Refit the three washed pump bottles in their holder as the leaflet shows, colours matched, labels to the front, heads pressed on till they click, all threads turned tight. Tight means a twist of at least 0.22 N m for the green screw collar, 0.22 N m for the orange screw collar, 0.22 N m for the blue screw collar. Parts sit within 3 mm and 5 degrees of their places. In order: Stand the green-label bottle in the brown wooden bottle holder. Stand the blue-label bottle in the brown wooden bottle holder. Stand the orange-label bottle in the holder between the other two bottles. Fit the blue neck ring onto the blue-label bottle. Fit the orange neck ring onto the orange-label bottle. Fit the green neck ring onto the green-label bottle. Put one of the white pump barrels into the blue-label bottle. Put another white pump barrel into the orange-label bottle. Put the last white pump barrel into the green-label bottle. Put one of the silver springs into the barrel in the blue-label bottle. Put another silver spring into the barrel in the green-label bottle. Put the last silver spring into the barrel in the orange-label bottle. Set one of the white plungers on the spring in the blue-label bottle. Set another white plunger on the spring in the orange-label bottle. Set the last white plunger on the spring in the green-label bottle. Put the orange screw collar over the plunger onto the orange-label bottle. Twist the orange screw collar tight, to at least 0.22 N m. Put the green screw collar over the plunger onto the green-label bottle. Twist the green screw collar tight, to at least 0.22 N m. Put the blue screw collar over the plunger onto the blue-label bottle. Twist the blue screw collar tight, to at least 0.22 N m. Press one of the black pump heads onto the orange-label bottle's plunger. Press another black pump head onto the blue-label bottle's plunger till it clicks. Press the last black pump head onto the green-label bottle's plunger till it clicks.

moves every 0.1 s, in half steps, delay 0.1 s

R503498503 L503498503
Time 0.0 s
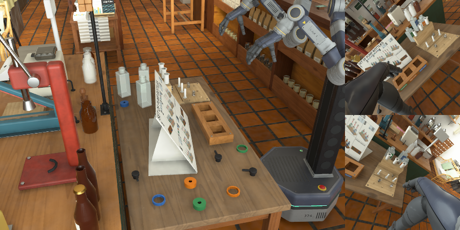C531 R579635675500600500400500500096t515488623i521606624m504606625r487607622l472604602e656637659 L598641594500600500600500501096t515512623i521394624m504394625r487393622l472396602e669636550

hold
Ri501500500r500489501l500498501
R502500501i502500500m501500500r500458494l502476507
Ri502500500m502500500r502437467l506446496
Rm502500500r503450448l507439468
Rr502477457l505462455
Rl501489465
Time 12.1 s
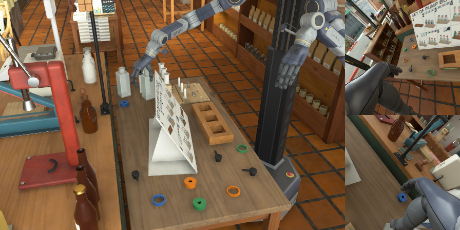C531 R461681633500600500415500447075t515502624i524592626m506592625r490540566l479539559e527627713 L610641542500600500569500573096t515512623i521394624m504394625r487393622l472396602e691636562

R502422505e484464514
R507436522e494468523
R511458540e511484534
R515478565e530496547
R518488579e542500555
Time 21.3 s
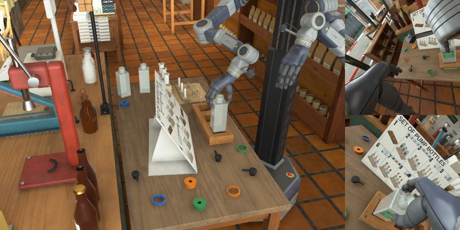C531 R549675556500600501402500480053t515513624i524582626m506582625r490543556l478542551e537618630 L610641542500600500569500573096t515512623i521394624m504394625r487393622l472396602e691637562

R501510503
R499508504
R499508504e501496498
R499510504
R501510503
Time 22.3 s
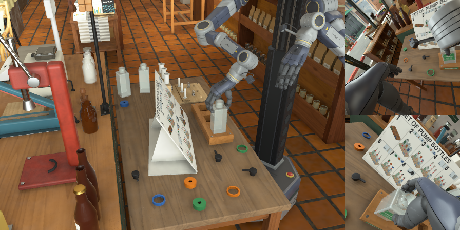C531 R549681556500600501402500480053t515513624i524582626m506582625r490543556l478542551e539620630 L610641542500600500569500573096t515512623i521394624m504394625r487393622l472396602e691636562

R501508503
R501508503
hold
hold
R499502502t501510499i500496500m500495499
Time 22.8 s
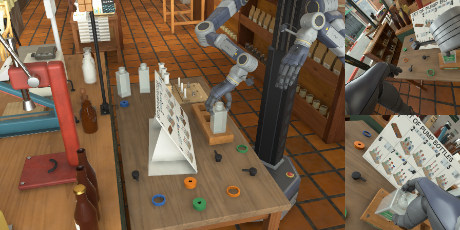C531 R549683556500600501402500480053t515513624i524582626m506582625r490543556l478542551e539621631 L610641542500600500569500573096t515512623i521394624m504394625r487393622l472396602e691636562

Rt500503500i500498500m500498500
Rt500499500i500501500m500501500
Rt500498500i500502500m500502500
Rt500497500i500504500m500503500
R501494504t500496500i500505500m500504500
R501472504t500490500i500508500m500508500r500498504l500499504
R499446504m500507500r500499504l500499503
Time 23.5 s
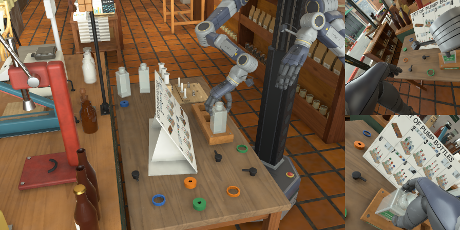C531 R549684556500600501402500480060t515510624i524585626m506585625r490543556l478542551e539621631 L610641541500600500569500573096t515512623i521394624m504394625r487393622l472396602e691636562

R499418502500498500500r500498507l501498506e483466494
R498398506500496500500t500498500l501499503e477454494
R489398517500496500500r500500504l500500503e468454506
R478410532500494500500r500500502l500500502
R459432555500492500500r500500502l501499502
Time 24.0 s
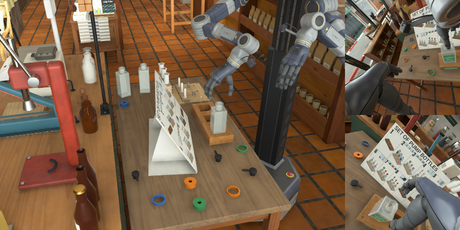C531 R548664557500600501402500478076t515501624i524592626m506592625r490540563l478539557e533612631 L610641542500600500569500573096t515512623i521394624m504394625r487393622l472396602e691637562

R442456577500492500500l501500501
R430476594501494498500r500500502l501500501e436498594
R424486600501494498500e439498610
R419488601500492500500e450502622
R417490600500492500500e462500629
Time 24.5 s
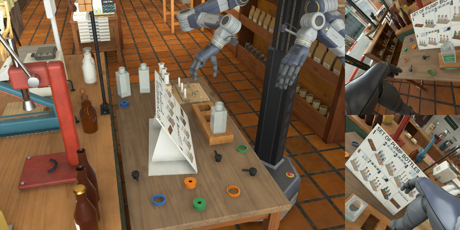C531 R531650578500600500404500471076t515501624i524592626m506592625r490541566l479539559e517609653 L610641542500600500569500573096t515512623i521394624m504394625r487393622l472396602e691637562

R414490597500492500500e474496631
R412488596502494501500e487494631
R410488595502494501500e501494628
R409490593500492500500e514496626
R408490590500492500500e524494617
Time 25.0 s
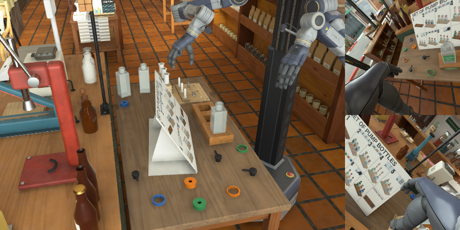C531 R510647602500600501406500465076t515501624i524592626m506592625r490541566l479539559e511608689 L610641542500600500569500573096t515512623i521394624m504394625r487393622l472396602e691636562

R406488589500494500500e529492602
R405488587500494500500e532492588
R402488584499492502500e533492574
R401488581499492502500e530494558
R401488579500494500500e522492540
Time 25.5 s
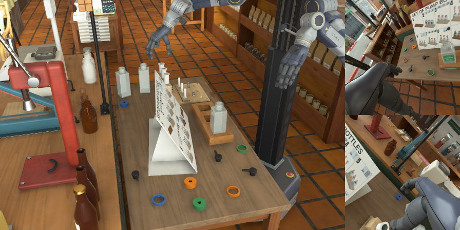C531 R483644627500600500409500458076t515501624i524592626m506592625r490541566l479539559e520607717 L610641542500600500569500573096t515512623i521394624m504394625r487393622l472396602e691636562

R399488579500494500500e514490526
R398488576499492502500e507488515
R397488573499492502500e497488501
R396488569501492503500e488488487
R403490563501492503500e481488476
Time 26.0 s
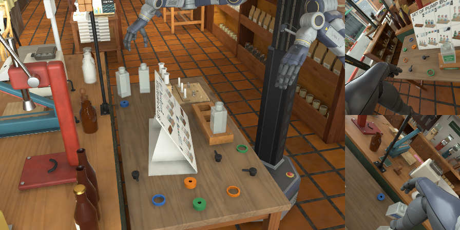C531 R455642648500600500412500452076t515501624i524592626m506592625r490541566l479539559e523604724 L610641542500600500569500573096t515512623i521394624m504394625r487393622l472396602e691636562

R414490556499494502500e479488471
R433492544500496500500
R454494532
R479496518501498503500
R495498507
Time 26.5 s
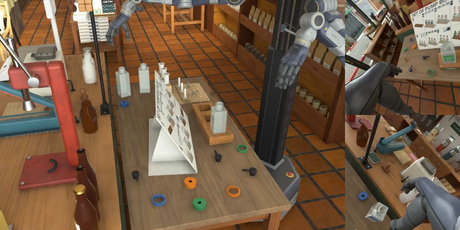C531 R431639663501600500415500447076t515501624i524592626m506592625r490541566l479539559e518600716 L610641542500600500569500573096t515512623i521394624m504394625r487393622l472396602e691636562

hold
R504498499
hold
R502506501e498506499 L502508501e499508497
R502522501e498520499 L502522501e499522497
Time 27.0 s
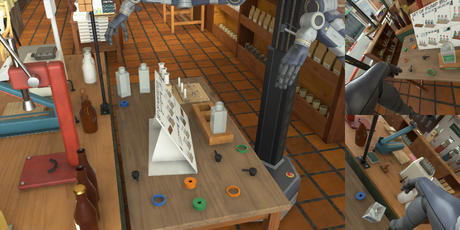C531 R429639664500600500416500446076t515501624i524592626m506592625r490541566l479539559e518601716 L610641542500600500569500573096t515512623i521394624m504394625r487393622l472396602e691636562

R504536501e499536497 L502536501e500536500
R504544499e499544497 L503546499e500544506
R503544499e499542497 L504546499e502544507
R502540501e499540497 L504544501e501542503
R504538501e499542497 L504542501e500542500
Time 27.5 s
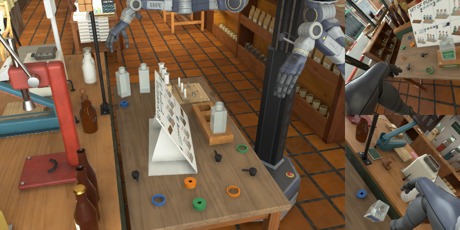C531 R429650664500600500416500446076t515501624i524592626m506592625r490541566l479539559e518610716 L610651542500600500569500573096t515512623i521394624m504394625r487393622l472396602e691646563

R504538501e499542497 L504540501e498542499
R502538501e499540497 L502538501e499540497
R502536501e499538497 L502538501e498538495
R503534499e499538497 L502536501e498538493
R504526499e497534497 L503528499e496532488
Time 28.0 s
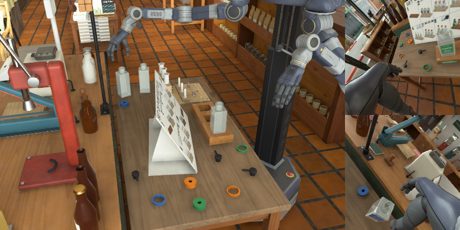C531 R429661664500600500416500446076t515501624i524592626m506592625r490541566l479539559e518621716 L610663542500600500569500573096t515512623i521394624m504394625r487393622l472396602e691658563

R504512501 L504514499e497518490
hold
hold
hold
R503500499
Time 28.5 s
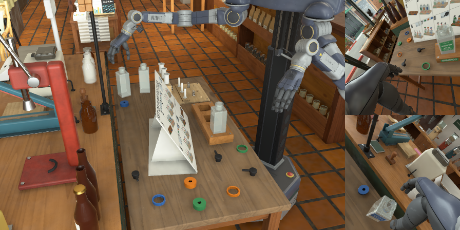C531 R429665665500600500416500446076t515501624i524592626m506592625r490541566l479539559e518626716 L610666542500600500569500573096t515512623i521394624m504394625r487393622l472396602e691662562

hold
R503510497 L502500501
R506524496
R506536494
R506540494500502500500
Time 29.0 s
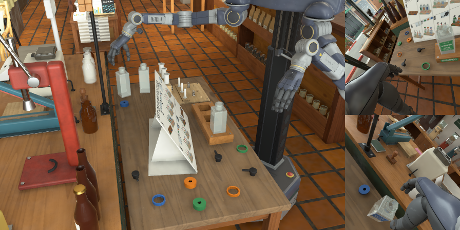C531 R429668664500600500416500446076t515501624i524592626m506592625r490541566l479539559e518628716 L610667542500600500569500573096t515512623i521394624m504394625r487393622l472396602e691662562

R506542496
R504538499
R504538501e501514496
R502538501e503512497
R503534499 L502500501
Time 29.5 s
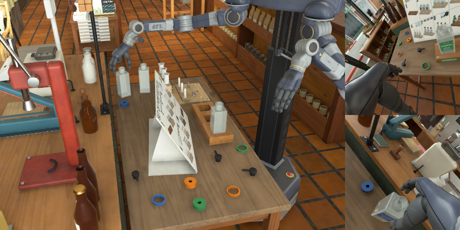C531 R430679663500600500415500447076t515501624i524592626m506592625r490541566l479539559e519633715 L610666542500600500569500573096t515512623i521394624m504394625r487393622l472396602e691662562

R503528499
R502516501
R504506501
hold
hold
